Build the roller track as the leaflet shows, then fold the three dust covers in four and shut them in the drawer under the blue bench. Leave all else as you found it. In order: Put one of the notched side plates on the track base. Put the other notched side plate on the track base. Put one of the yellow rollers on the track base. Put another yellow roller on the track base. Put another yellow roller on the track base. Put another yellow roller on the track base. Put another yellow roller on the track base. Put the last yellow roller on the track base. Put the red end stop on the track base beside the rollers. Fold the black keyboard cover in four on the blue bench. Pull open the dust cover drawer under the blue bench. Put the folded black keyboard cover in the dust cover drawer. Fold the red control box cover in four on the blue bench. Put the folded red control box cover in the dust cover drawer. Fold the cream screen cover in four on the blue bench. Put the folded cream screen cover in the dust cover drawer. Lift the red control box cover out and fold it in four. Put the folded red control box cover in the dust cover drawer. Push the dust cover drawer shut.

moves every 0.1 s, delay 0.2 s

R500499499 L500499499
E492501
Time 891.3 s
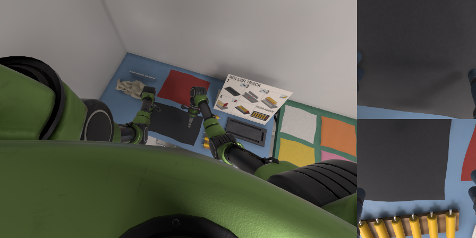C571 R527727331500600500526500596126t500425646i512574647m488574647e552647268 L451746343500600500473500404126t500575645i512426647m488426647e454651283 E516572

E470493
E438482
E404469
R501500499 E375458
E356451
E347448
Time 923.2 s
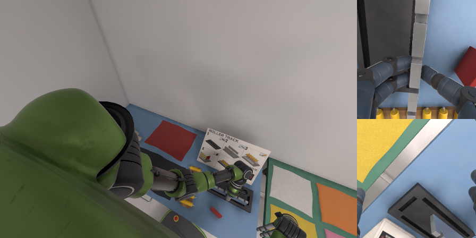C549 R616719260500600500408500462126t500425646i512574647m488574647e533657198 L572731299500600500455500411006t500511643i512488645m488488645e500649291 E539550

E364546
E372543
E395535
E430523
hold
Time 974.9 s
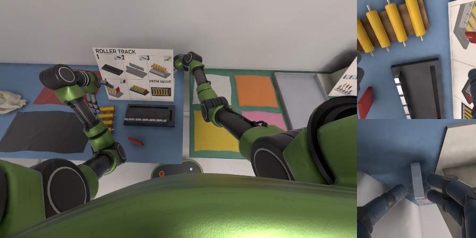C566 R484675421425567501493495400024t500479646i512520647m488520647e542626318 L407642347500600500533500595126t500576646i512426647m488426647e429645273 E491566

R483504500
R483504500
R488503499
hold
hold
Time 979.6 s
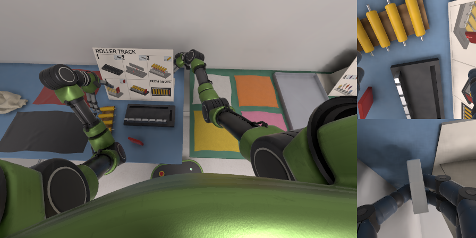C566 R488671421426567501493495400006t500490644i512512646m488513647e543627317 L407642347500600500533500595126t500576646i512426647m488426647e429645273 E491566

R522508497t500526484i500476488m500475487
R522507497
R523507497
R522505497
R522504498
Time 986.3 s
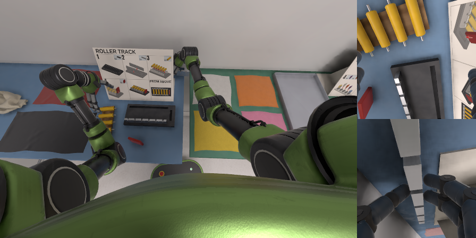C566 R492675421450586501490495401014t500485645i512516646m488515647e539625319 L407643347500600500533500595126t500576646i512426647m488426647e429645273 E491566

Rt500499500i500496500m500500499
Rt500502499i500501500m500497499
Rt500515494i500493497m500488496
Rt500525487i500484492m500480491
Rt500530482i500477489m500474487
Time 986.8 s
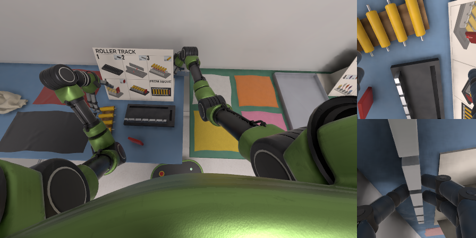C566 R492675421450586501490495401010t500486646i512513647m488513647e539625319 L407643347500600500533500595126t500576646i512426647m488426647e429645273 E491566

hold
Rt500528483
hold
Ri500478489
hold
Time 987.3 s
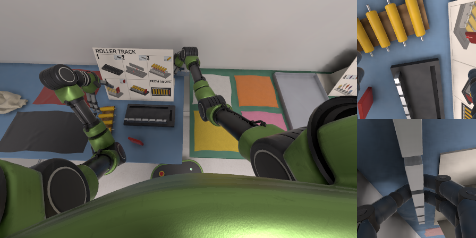C566 R492676421450586501490495401006t500489644i512512646m488512647e539625319 L407643347500600500533500595126t500576646i512426647m488426647e429645273 E491566

hold
R502495499
R503491499
R505488499
R508487499
R511487498
R515487498
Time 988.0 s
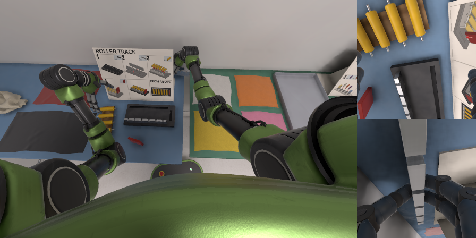C566 R493674421450586501490495401006t500489644i512512646m488512647e539625318 L407643347500600500533500595126t500576646i512426647m488426647e429645273 E491566

R518487497
R521487497
R522488496
R523488497
R523489496t500527484
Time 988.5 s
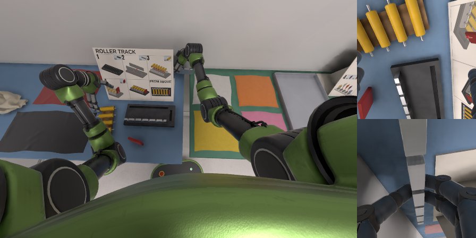C566 R498670421450586501490495401006t500489644i512512646m488512647e542627318 L407643347500600500533500595126t500576646i512426647m488426647e429645273 E491566

R522489497
R516492497
hold
hold
hold
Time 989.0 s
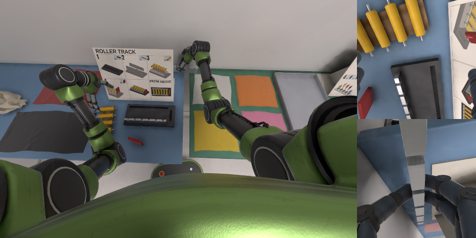C566 R506666420450586501490495401006t500489644i512512646m488512647e545628316 L407643347500600500533500595126t500576646i512426647m488426647e429645273 E491566

hold
R517496497500501500500
R534494496500502500500
R548492495501503500500
R553491494501503500500
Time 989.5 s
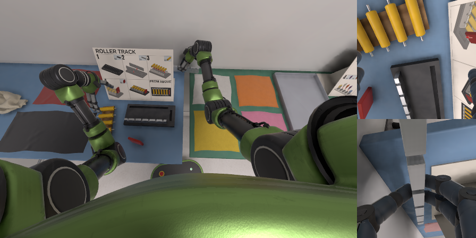C566 R509666419450586501490495401006t500489644i512512646m488512647e546629316 L407643347500600500533500595126t500576646i512426647m488426647e429645273 E491566

R553492493501503500500
R551493491501503500500
R545493484
R537493474501502500500
R526495461
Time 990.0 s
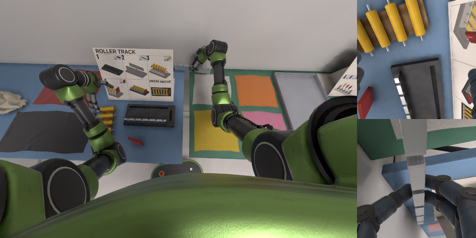C566 R529663417450586504485496401006t500489644i512512646m488512647e553632313 L407643347500600500533500595126t500576646i512426647m488426647e429645273 E491566

R516495449501502500500t500527485i500477488m500474487
R509496441
R505497436
R503497434500501500500
R502497434
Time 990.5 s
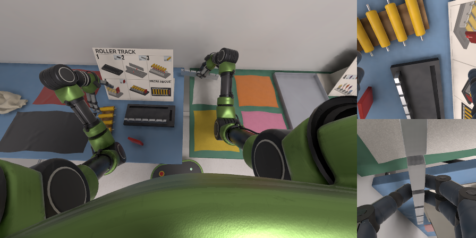C566 R537662400450586507483498401006t500489644i512512646m488512647e557641300 L407643347500600500533500595126t500576646i512426647m488426647e429645273 E491566

R502497433500501500500
R501498434
R498498436500501500500
R493498440
R483499447
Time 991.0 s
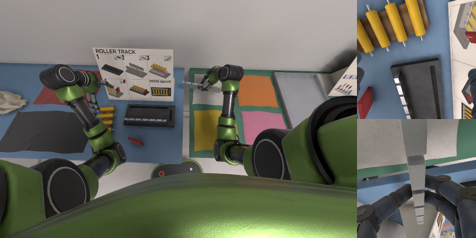C566 R538661375450586508481499402006t500489644i512512646m488512647e556649278 L407643347500600500533500595126t500576646i512426647m488426647e429645273 E491566

R472500455
R460501463
R451501470
R447501476
R446501481
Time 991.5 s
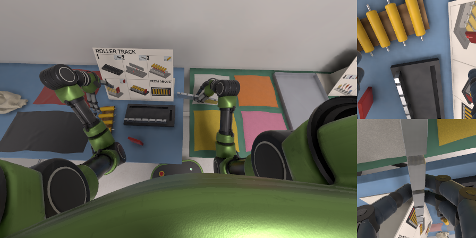C566 R528662357451587508481499402006t500489644i512512646m488512647e554652259 L407643348500600500533500595126t500576646i512426647m488426647e429645273 E491566

R447501487500499500500
R448502491500498500500
R450501495500497500500
R450501497500497500500
R451501499500497501500
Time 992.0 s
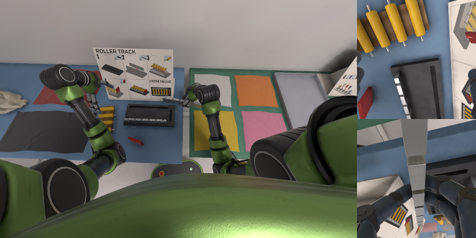C566 R507663352451587508482498402006t500489644i512512646m488512647e554652256 L407643348500600500533500595126t500576646i512426647m488426647e429645273 E491566

R451501499501497501500
R451501499501497501500
R451501499501497500500
R451501499500497500500
R451501499500497500500
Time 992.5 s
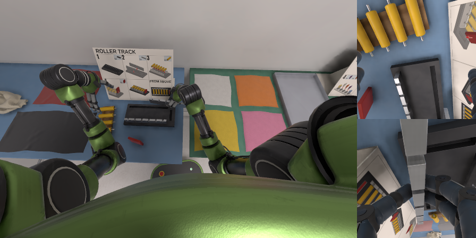C566 R488664352450587506486499401006t500489644i512512646m488512647e551652261 L407643348500600500533500595126t500576646i512426647m488426647e429645273 E491566

R451501499500497500500
R451501499500497501500
R451500499501497501500
R454500499501497501500
R466500499t500526486i500476487
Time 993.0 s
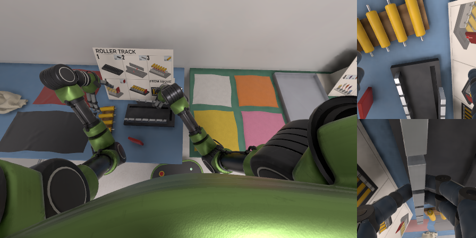C566 R468665352450587504490499401006t500489644i512512646m488512647e544651269 L407643348500600500533500595126t500576646i512426647m488426647e429645273 E491566

hold
R493498499500499500500
hold
hold
hold
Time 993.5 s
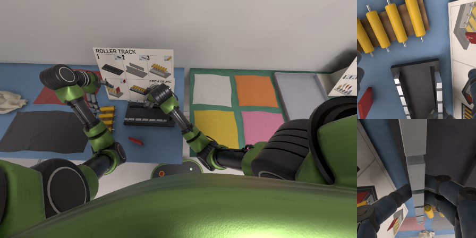C566 R458666352450587503492499400006t500489644i512512646m488512647e538649273 L408643347500600500533500595126t500576646i512426647m488426647e429645273 E491566

R501501500499499500500
R500503500497498500500
R499505501496497500500
R499505501496497501500
R499505501496497501500
R500505500496497500500
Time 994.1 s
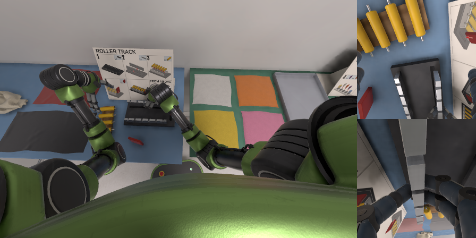C566 R458667352450587500494497400006t500489644i512512646m488512647e537649274 L407643348500600500533500595126t500576646i512426647m488426647e429645273 E491566

R500504500
R500503499
R501503499
R501502499
hold
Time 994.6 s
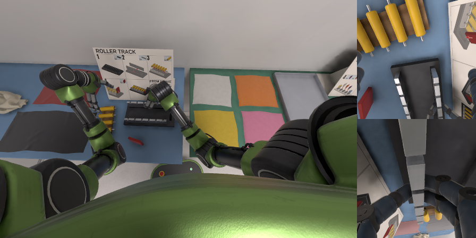C566 R457669353450586494498492400006t500489644i512512646m488512647e537648276 L407643347500600500533500595126t500576646i512426647m488426647e429645273 E491566

hold
hold
hold
R501500499
R501501499
R501502499
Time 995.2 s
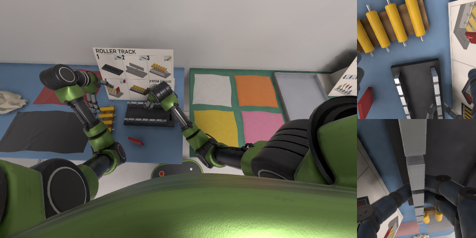C566 R457670353450586494498492400006t500489644i512512646m488512647e537648275 L407643347500600500533500595126t500576646i512426647m488426647e429645273 E491566

R501503499
R501503499
R501504499
R501504499
R501504499
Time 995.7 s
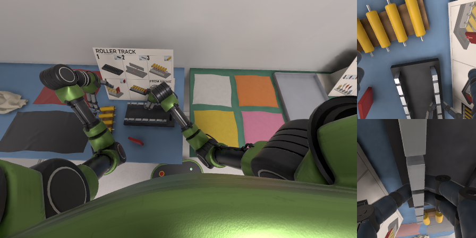C566 R457672353450586494498492400006t500489644i512512646m488512647e537649275 L407643347500600500533500595126t500576646i512426647m488426647e429645273 E491566

R501504499
R502504499
R502505499
R501505499
R501502500
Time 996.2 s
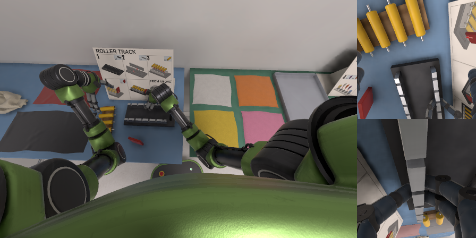C566 R457674353450587494498492400006t500489645i512512645m488512647e537649275 L407643348500600500533500595126t500576646i512426647m488426647e429645273 E491566

R501503499
R501504499
R501505499500500500500
hold
hold
R501505499
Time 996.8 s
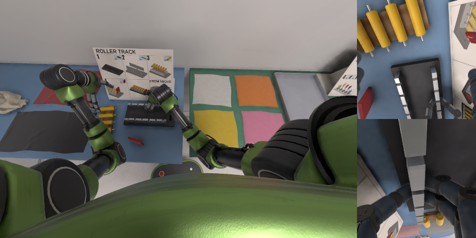C566 R457674353450586495498493400005t500489644i512512645m488512647e538649275 L407643348500600500533500595126t500576646i512426647m488426647e429645273 E491566

hold
hold
R501504499
R501502499
R501500499
R501499499
R501497499
R501496499
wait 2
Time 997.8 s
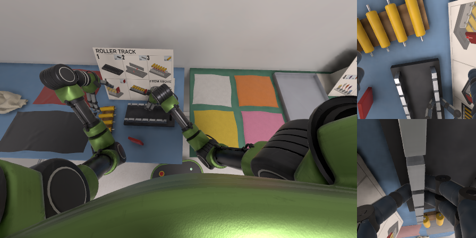C566 R457674353450586494498492400006t500489644i512512646m488512647e538649275 L407643348500600500533500595126t500576646i512426647m488426647e429645273 E491566

hold
hold
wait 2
R501499500
R501500500
R501501499
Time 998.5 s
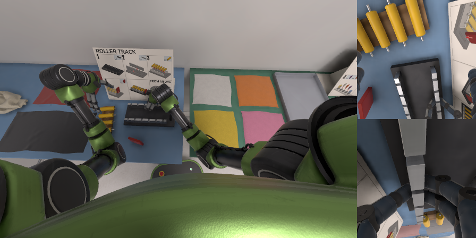C566 R457674353450586494498492400006t500489645i512512646m488512647e538649274 L407643347500600500533500595126t500576646i512426647m488426647e429645273 E491566

hold
R501500499
hold
hold
R501500499t500513494i500487494m500486494
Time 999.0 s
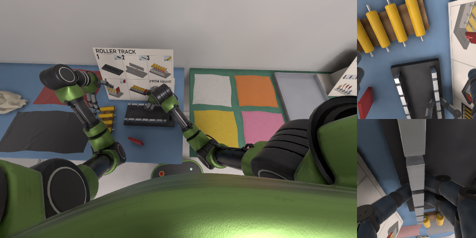C566 R457674353450586495498492400006t500489645i512512645m488512647e538649274 L407643347500600500533500595126t500576646i512426647m488426647e429645273 E491566

Rt500499500i500499500m500499500
Rt500499500i500501500m500501500
Rt500498500i500503500m500503500
Rt500497500i500503500m500504500
Rt500492500i500508500m500509500
Rt500490500i500508500
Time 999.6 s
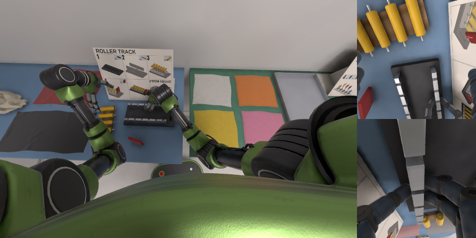C566 R457674353450586494498492400011t500486645i512514646m488514647e538649275 L407643348500600500533500595126t500576646i512426647m488426647e429645273 E491566

Rt500493500
hold
Ri500502501
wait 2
R503493499t500499501m500501500 L499502500499498500500t500497501i500502501m500502501
R505487499t500498501i500501500 L497505500499497500500t500489504i500508503m500508503
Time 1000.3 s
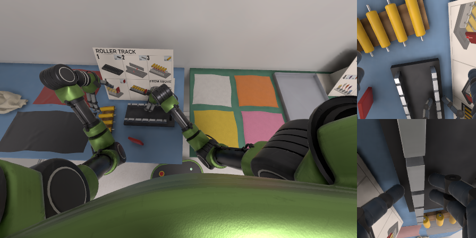C566 R457674353450586494498492400030t500476645i512523647m488523647e538649275 L407643348500600500533500595126t500576646i512426647m488426647e429645273 E491566

R507482499m500501499 L495508501498495500500t500495500i500505500m500505500
R508481499t500499500m500502500 L494509501498495501500
R509480498 L494509501497494501500i500500498
R511480498t500497500i500503500m500504500 L494509501498494501500t500499499i500502499m500501499
R518481497501501499500t500497500 L494509501498494500500t500497499i500503499m500503499
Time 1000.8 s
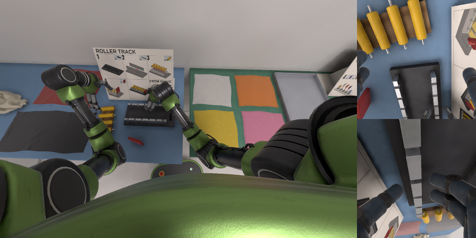C566 R458669353450586495498492400033t500475646i512524647m488524647e538649275 L406645348500600498528502596120t500569647i512432648m488432648e429645273 E491566

R526482496501503497500t500497500i500503500 L494509501498494500500t500493499i500507499m500507499
R535483494502505495500t500494500i500506500m500505500 L494509500497495501500t500496500i500504500m500503500
R543484493502506493500t500497500i500503500m500503500 L494510500497495501500t500495500i500505500m500504500
R548485492502507492500t500492500i500508500m500508500 L494510501498495501500t500495500i500505500m500505500
R551485492502507492500t500497500i500503500m500503500 L494509501498494501500t500492500i500505500m500508500
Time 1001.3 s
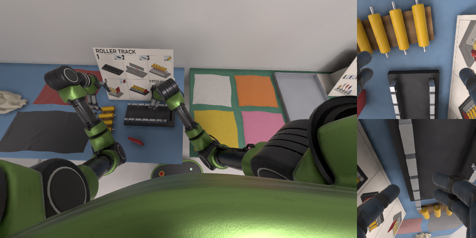C566 R467662351452588497494494400043t500469646i512529647m488529647e540649274 L403649349500600494520505598109t500564646i512438647m488437647e429645273 E491566

R553485492502507492500t500491500i500510500m500510500 L494509501498494500500t500495500i500505500m500504500
R553486492502507492500t500497500i500503500m500503500 L494509501498494500500t500495500i500505500m500504500
R553487491502508492500t500491500i500510500m500510500 L494509501498494500500t500495500i500505500m500504500
R553489492501509492500t500497500i500504500m500504500 L494509501498494501500t500495500i500505500m500508500
R554492492500511492500t500492500i500509500m500509500 L494510501497494501500t500495500i500505500m500505500
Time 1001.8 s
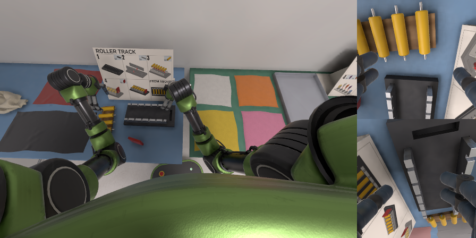C566 R487657348462592504484498401059t500461646i512537647m488537647e545651268 L400653349500600491513509599093t500555646i512446646m488445647e429645273 E491566

R554493492499512492500t500496500i500504500m500504500 L494509501497495501500t500495500i500505500m500507500
R554495491498513492500t500492500i500507500m500507500 L494510501497495501500t500495500i500505500
R554496492498513492500t500495500 L494509501498495501500t500495500i500505500m500505500
R554497492497514493500t500493499i500507499m500507499 L494509501498494500500t500495500i500505500m500505500
R554497492498514493500 L493509501498494500500t500495500i500505500m500505500
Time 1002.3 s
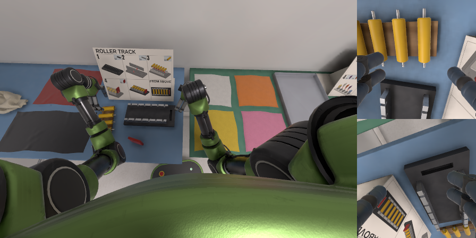C566 R508654345472596509470500405079t500452646i512547647m488547647e550652263 L398657350500599487505513599077t500547646i512453646m488454647e429645273 E491566

R554496492498514493500t500494500i500506500m500506500 L493509501498494500500t500495500i500505500m500505500
R554497492498513492500 L493510501498494501500t500495500i500509500m500505500
R554496492497513493500t500495500i500505500m500505500 L493510501498494501500t500495500i500505500m500505500
R552497492497513493500 L494509501498495501500t500495500i500505500m500505500
R538497494498510495500 L496506500t500495500i500504500m500505500
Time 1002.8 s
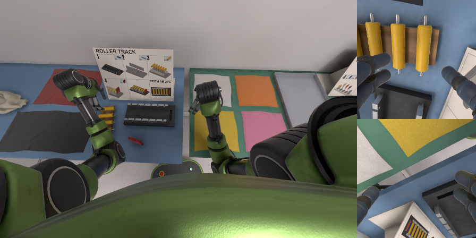C566 R529653342483598510453500412095t500443646i512555647m488555647e553652258 L395661351501599485497515599061t500540646i512462646m488461647e428645274 E491566

R522499496 L498503500499498500500t500493499i500506499m500505499
R509499498 Lt500485497i500512498m500511498
Lt500496500i500502500m500503500
Lt500504501i500497501m500498501
hold
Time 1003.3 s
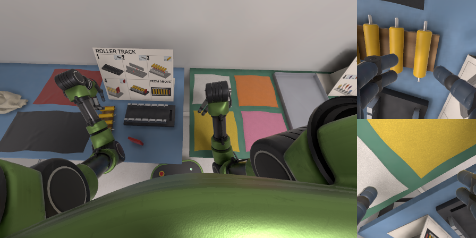C566 R540652340489599509444501417099t500441645i512557647m488557646e554652257 L393663351501598483493517598039t500527644i512472645m488471646e428644274 E491566

hold
Lt500502500
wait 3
R501500500
hold
R501501499e501496497 Le501497499
Re502493494 L500500499e502494498
Re502489492 Le502491496
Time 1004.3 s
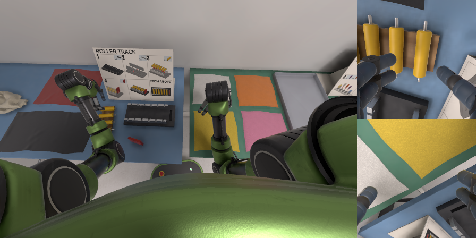C566 R541652341489599509444501417099t500441645i512557647m488557646e554652257 L393663351501598483493517598050t500534645i512467647m488467647e428644274 E491566

R500500499e503487491 Le503489495
Re503485489 Le503487495
Re503482488 Le503485494
Re504480487 Le504483494
Re504477486 Le504481493
